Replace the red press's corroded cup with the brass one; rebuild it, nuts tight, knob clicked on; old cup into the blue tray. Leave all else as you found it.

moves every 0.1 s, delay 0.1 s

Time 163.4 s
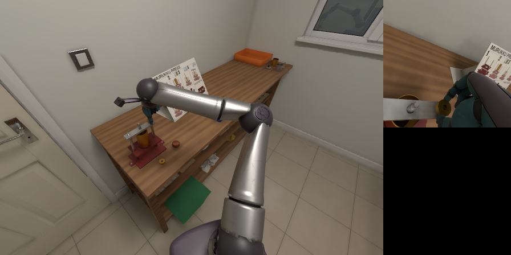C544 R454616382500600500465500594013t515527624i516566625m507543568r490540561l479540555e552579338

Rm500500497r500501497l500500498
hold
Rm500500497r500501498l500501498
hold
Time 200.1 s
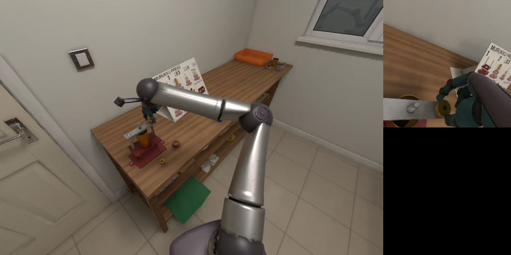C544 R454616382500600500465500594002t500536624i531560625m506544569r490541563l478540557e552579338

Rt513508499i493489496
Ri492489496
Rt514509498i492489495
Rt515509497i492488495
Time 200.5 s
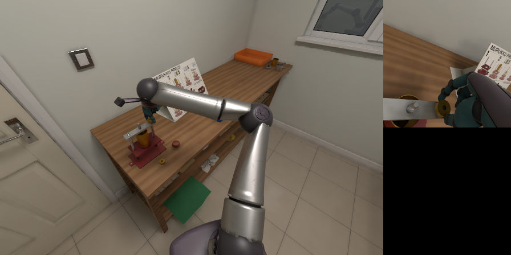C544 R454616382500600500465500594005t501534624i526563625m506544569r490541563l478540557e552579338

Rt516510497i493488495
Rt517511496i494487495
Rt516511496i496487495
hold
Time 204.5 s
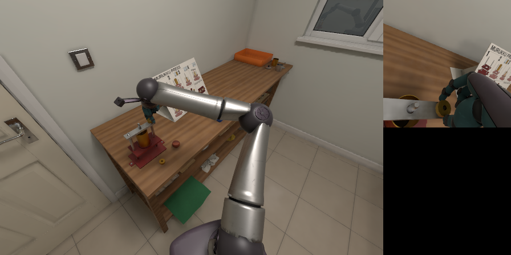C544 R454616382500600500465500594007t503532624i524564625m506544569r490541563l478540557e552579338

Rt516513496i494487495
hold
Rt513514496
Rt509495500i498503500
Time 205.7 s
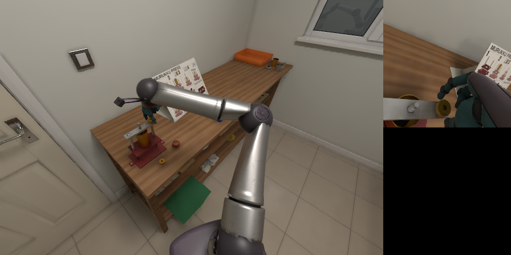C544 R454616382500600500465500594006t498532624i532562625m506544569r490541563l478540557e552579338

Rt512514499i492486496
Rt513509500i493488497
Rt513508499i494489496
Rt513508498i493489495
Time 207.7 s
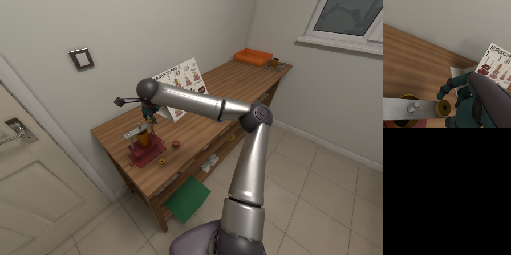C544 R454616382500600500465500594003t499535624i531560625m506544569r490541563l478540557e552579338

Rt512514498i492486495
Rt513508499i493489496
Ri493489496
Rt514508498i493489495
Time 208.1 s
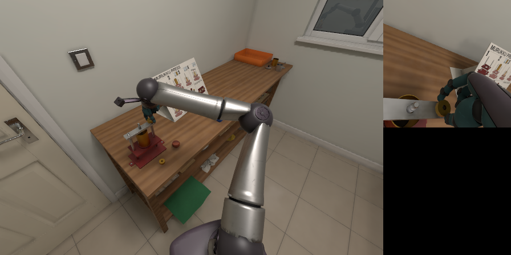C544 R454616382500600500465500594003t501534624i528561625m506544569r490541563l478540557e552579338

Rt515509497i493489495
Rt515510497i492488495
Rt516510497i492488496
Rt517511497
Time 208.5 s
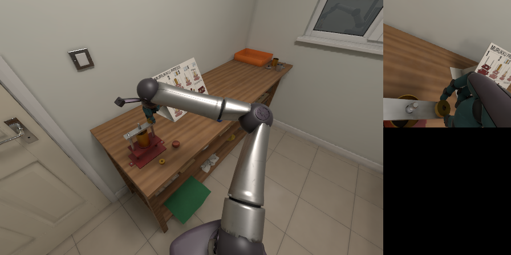C544 R454616382500600500465500594006t504533623i520564625m506544569r490541563l478540557e552579338

Ri497487496
Rt514511497
Rt509492501i498505500
Rt509489501i499508500
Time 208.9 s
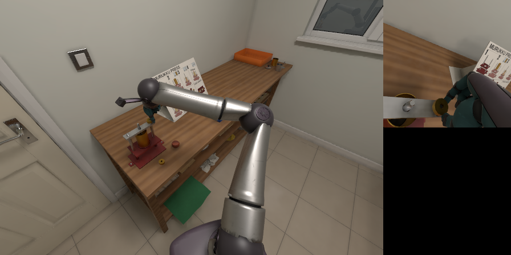C544 R455616382500600500465500594008t508531623i515564625m506544569r490541563l478540557e552579338

Rt506491501i500507500
Rt495497500i506502500
Rt486503500i513497500
Rt483508500i515493500
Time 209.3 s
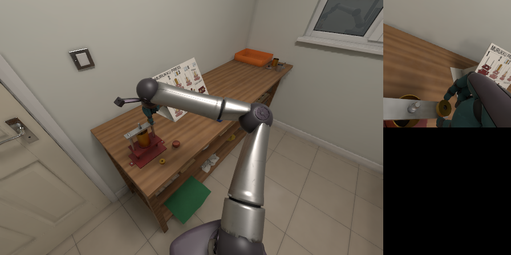C544 R454616382500600500465500594019t508524624i522570625m506544569r490541563l478540557e552579338

Rt489509500i511492500
Rt499511500i502490499
Rt508513499i495487497
Rt512514499i492485496
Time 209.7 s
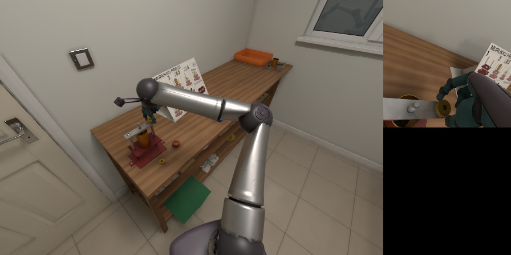C544 R454616382500600500465500594003t499535624i531560625m506544569r490541563l478540557e552579338

Rt513508500i493489497
Rt513508499i493489496
Rt513508498i493489495
Rt513509497i492489495
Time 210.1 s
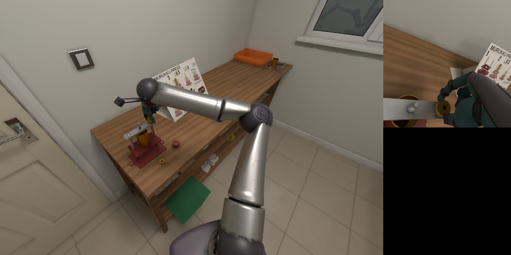C544 R454616382500600500465500594005t502533625i528561625m506544569r490541563l478540557e552579338

Rt514511497i492489495
Rt514512496i492488495
Rt515513496i494487495
Rt515514496i495486495
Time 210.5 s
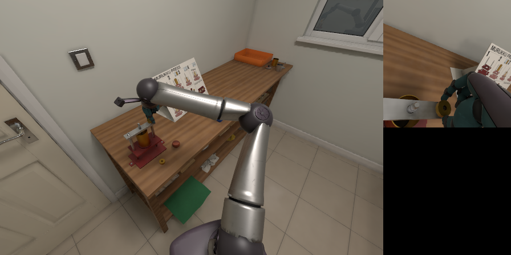C544 R454616382500600500465500594009t507531624i519565625m506544569r490541563l478540557e552579338

Rt513514496
Rt508496500i497502500
Rt508493500i499506500
Rt506493500i499507500
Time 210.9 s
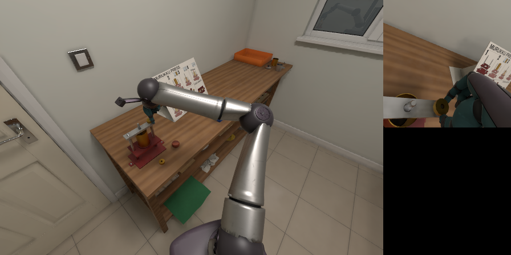C544 R454616382500600500465500594015t513526624i515567625m506544569r490541563l478540557e552579338

Rt498497500i504503500
Rt488501500i511499500
Rt483506500i516494500
Rt485508500i514492500
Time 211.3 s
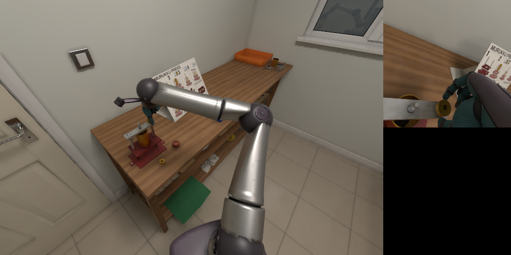C544 R454616382500600500465500594016t504525624i526568625m506544569r490541563l478540557e552579338

Rt494510500i505491499
Rt505512500i497488498
Rt512515499i492486496
Rt513509500
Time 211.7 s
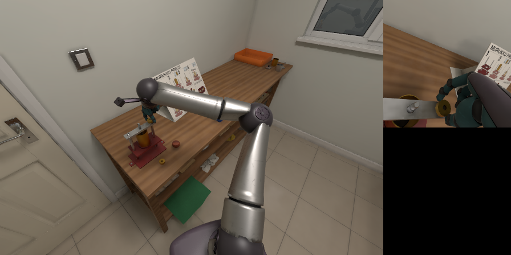C544 R454616382500600500465500594002t500535624i531560625m506544569r490541563l478540557e552579338

Rt513508499i493489496
Ri493489496
Rt513509497i492489495
Rt514509497i492489495
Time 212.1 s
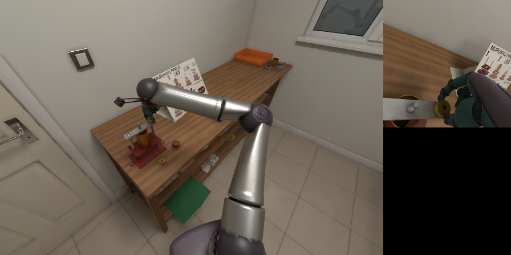C544 R454616382500600500465500594004t501534624i527562625m506544569r490541563l478540557e552579338

Rt515510497i492488495
Rt516511497i493487495
Rt517511496i495487495
hold
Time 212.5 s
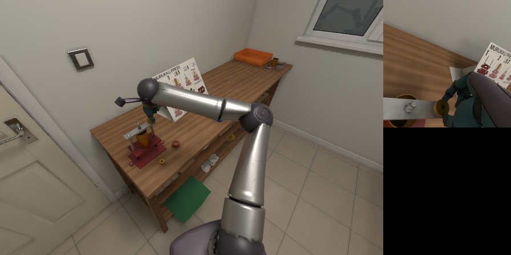C544 R454616382500600500465500594006t505533623i517564625m506544569r490541563l478540557e552579338

Rt510495501i497502500
Rt509492502i498506501
Rt508491502i498508501
Rt501496500i501504500
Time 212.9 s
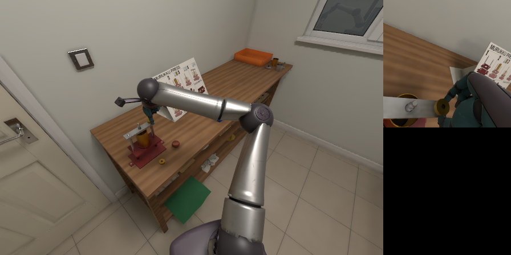C544 R454616382500600500465500594017t515525624i514569625m506544569r490541563l478540557e552579338

Rt491499500i508500500
Rt485504500i515496500
Rt484508500i516492500
Rt490509499i509491499
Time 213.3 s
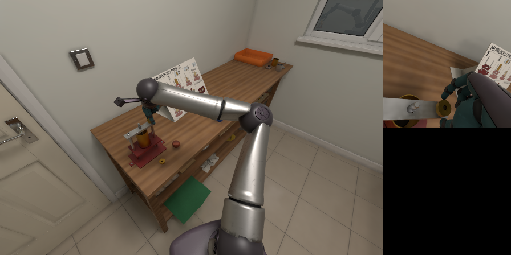C544 R454616382500600500465500594011t498528625i531565625m506544569r490541563l478540557e552579338

Rt501511499i500489498
Rt509514499i493487497
Rt512514499i492486496
Rt513508500i493489497
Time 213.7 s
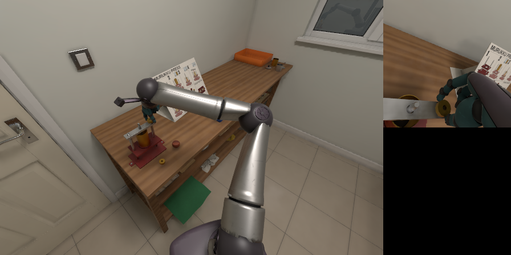C544 R454616382500600500465500594002t500535624i530560625m506544569r490541563l478540557e552579338

Rt513508499i493489496
Rt513508498i492489495
Rt514509497
Rt515510497i493488495
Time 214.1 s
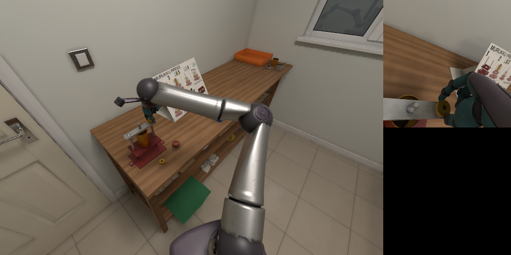C544 R454616382500600500465500594005t502533623i525563625m506544569r490541563l478540557e552579338

Rt516510497i493488495
Rt517511497i493487495
Rt516511496
hold
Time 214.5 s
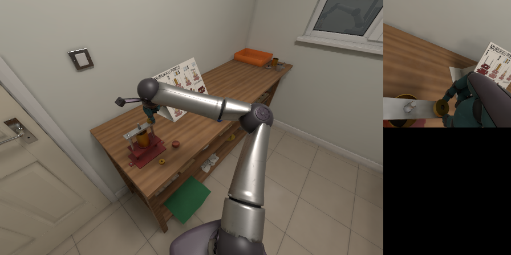C544 R455616383500600500466500594005t507533623i516563625m506544569r490541563l478540557e552579338

Rt509507498i500491497
Rt508497501i499501500
Rt509490502i499508501
Rt508491501
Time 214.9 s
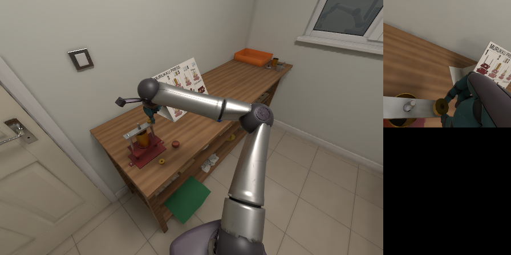C544 R454616382500600500465500594016t514526624i515569625m506544569r490541563l478540557e552579338

hold
Rt500498500
Rt499499500
Rt500501500
Rt500501500m500500502r500500501
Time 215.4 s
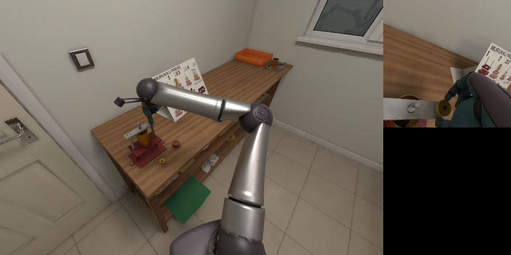C544 R454616382500600500465500594019t515523624i515571625m506544570r490541563l478540557e552579338

Rt500500501m500499504r500500502l500500502
hold
Rt499504500i500495500m500500503r500499503l501499503
Rt500506500
Rt500506500i500495500
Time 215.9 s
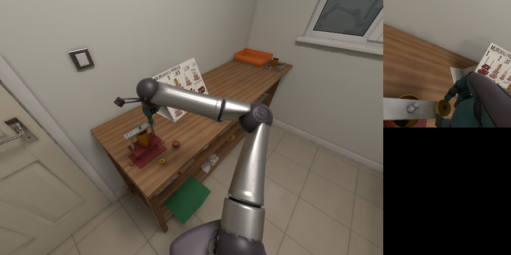C544 R454616382500600500465500594015t515526625i515568626m506543574r490540566l479539560e552579338

Rt500501500
Rt501505499i501494499r500500499l500500499
Rt501511497i502489497m500500497r500500497l500500497
Rt501515496i502485496
Rm500500497r500500497l501500497
Rt501515496i502485496m500500497r500500497l501501497
Rm500500497
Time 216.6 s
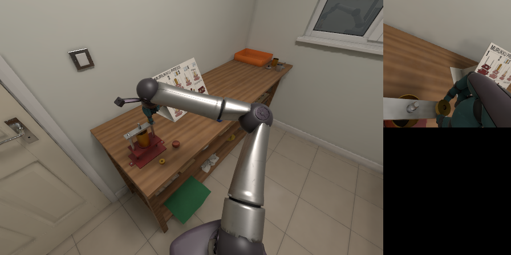C544 R454616382500600500465500594013t515527625i515566625m506544570r491540562l479539556e552579338

Rm500500497r499500497l500500498
Rm500500497r499500497l500500498
hold
Rm500500497r500501498l500501498
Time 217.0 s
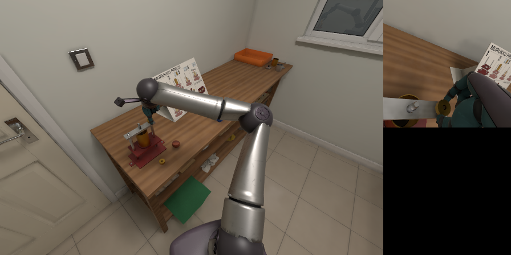C544 R454616382500600500465500594013t515527625i515566625m506544566r490540559l479540553e552579338

hold
hold
Rt502515496m500501498r500501499l500501499
hold
hold
Rr500501499
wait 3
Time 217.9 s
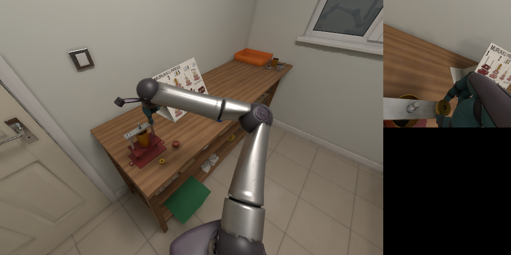C544 R454616382500600500465500594013t515527625i515566625m506545563r490542556l478542551e552579338

Rt501510497i501490497m500500501r500500501l500500501
Rt500497500i500503500m500500502r500499502
Rt499495500i501505500m500500503r500499502l500499502
Rt494497500i506503500r500499502l501499502
Rt487502500i512499500m500500502r500500502
Rt485507500i515494500m500500502r500500502l501500502
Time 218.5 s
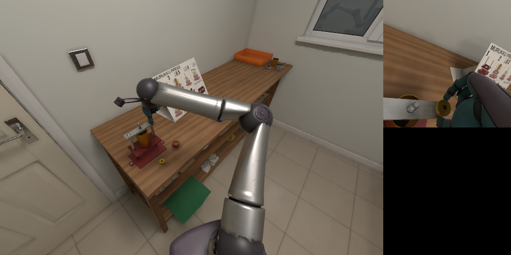C544 R454616382500600500465500594018t508524625i522570625m506545566r490541559l479541554e552579338

Rt488509500i511492500
Rt497510500i503491499m500500502r500500501
Rt507512499i495487497r500500501l500500501
Rt512515499i492485496
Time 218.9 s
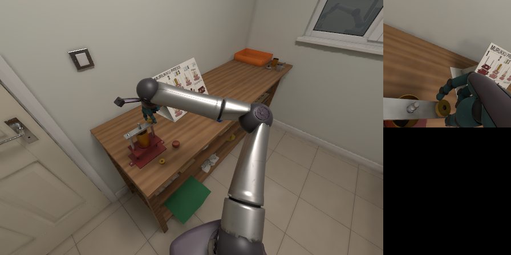C544 R454616382500600500465500594002t500535625i531560625m506544568r490541561l479541555e552579338

Rt514509500i493488497r500500501
Rt513508499i493489496
Rt513508498i492489495
Rt514509498i492488495m500500501
Rt514510497i492488495
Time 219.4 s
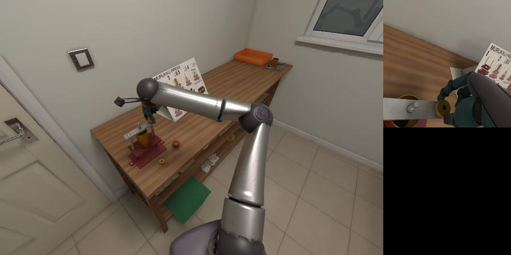C544 R454616382500600500465500594005t502533624i527562626m506544569r490541562l479541556e552579338

Rt515512496i493488495
Rt515513496i493487495l500500501
Rt516514496r500500501
Ri497485495
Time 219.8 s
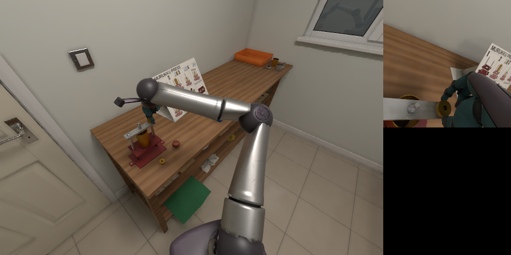C544 R454616382500600500465500594010t508530624i517565626m506544569r490541562l478541556e552579338

Rt508497500i497501500
Rt508494500i498505500
Rt506493500i499506500
Rt500496500i503504500
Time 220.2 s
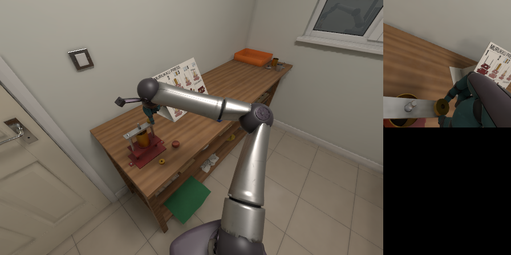C544 R454616382500600500465500594016t515525624i514568626m506545569r490541563l478541557e552579338

Rt490500500i510500500
Rt484505500i515495500
Rt484509500i514492500
Rt492509500i507491499
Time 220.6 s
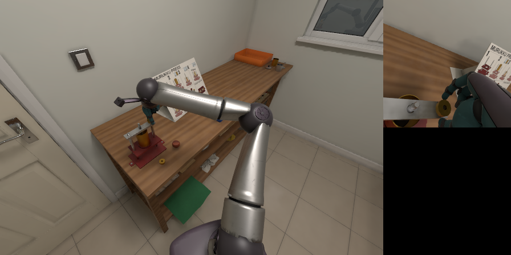C544 R454616382500600500465500594016t503526625i528567626m506545569r490541563l478541557e552579338

Rt503512500i499489498
Rt511514499i493486496
Rt512514499i492485496
Rt513509500i493488497
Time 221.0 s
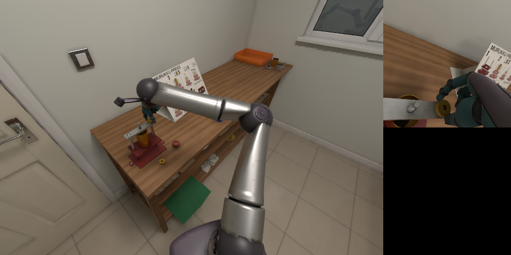C544 R454616382500600500465500594003t500535625i531560625m506545569r490541563l478541557e552579338

Rt513508499i493489496
Rt514509498i492489495
Rt514510497i491488495
Rt515511496i492488495
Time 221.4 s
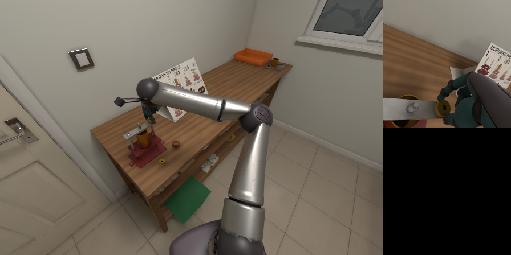C544 R454616382500600500465500594006t503532625i527562626m506545569r490541563l478541557e552579338

Rt515512496i493487495
Rt515514496i494486495
Rt515515496
hold
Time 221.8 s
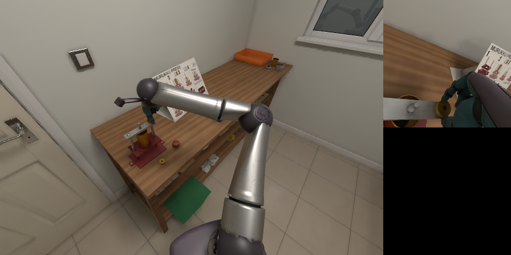C544 R454616382500600500465500594010t508530624i517565626m506545569r490541563l478541557e552579338

Rt508496500i498503500
Rt508493500i498506500
Rt504493500i500506500
Rt495498500i507502500
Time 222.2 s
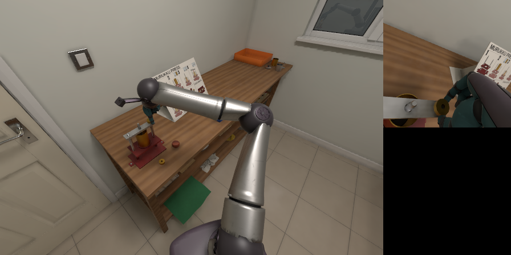C544 R454616382500600500465500594017t515525624i515569626m506545569r490541563l478541557e552579338

Rt486503500i514497500
Rt483508500i516493500
Rt488509500i510491499
Rt499511500i502490499
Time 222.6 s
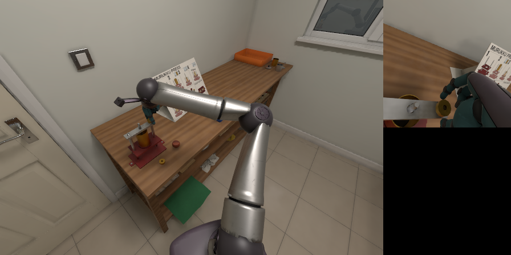C544 R454616382500600500465500594013t499528625i531566626m506545569r490541563l478541557e552579338

Rt508514499i494487497
Rt512515499i491485496
Rt513509499i492488496
Rt513508499i493489496
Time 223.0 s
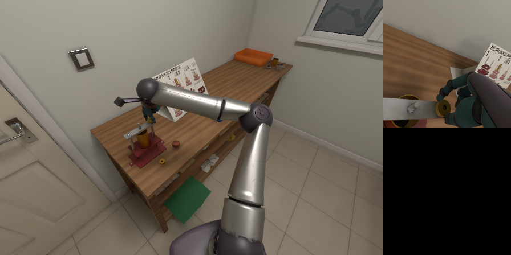C544 R454616382500600500465500594003t500535625i530560626m506545569r490541563l478541557e552579338

Rt513508498
Rt514510498i493488495
Rt515510497i492488495
Rt515511497i492488495
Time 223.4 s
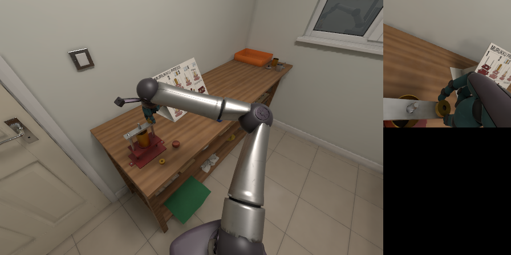C544 R454616382500600500465500594007t503532624i526563626m506545569r490541563l478541557e552579338

Rt515513496i493486495
Rt515514496i495485495
Rt514515496
Rt509497500i498502500
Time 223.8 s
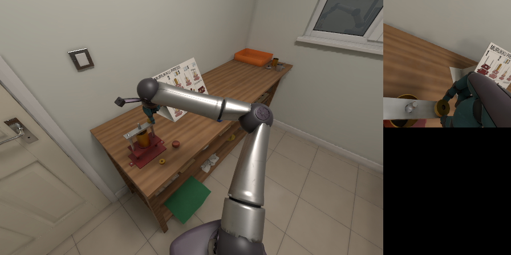C544 R454616382500600500465500594010t508530624i516565626m506545569r490541563l478541557e552579338

Rt507493500i499506500
Ri499506500
Rt497497500i504503500
Rt488501500i511499500
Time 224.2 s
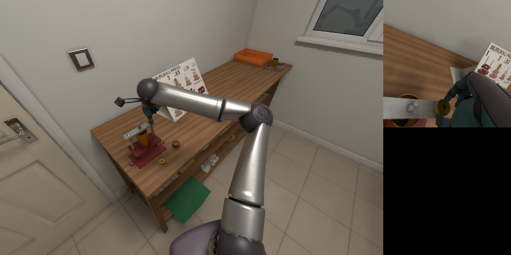C544 R454616382500600500465500594019t515524624i515570626m506545569r490541563l478541557e552579338

Rt483506500i516494500
Rt486508500i514492500
Rt495510500i506491499
Rt505512500i497488498
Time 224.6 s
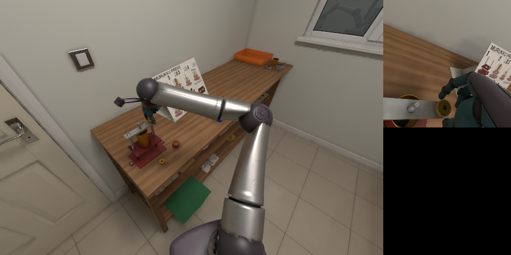C544 R454616382500600500465500594010t498529625i532564626m506545569r490541563l478541557e552579338

Rt512515499i492486496
Rt513509499i492488496
Rt513509499
Rt513509499i493489496
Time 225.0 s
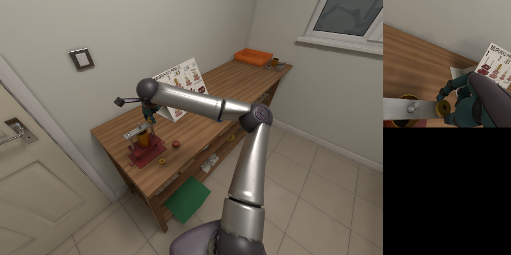C544 R454616382500600500465500594003t501534625i530560626m506545569r490541563l478541557e552579338

Rt513509498i492489495
Rt515510497i492488495
Rt515510497i492488495
Rt516511497i493487495
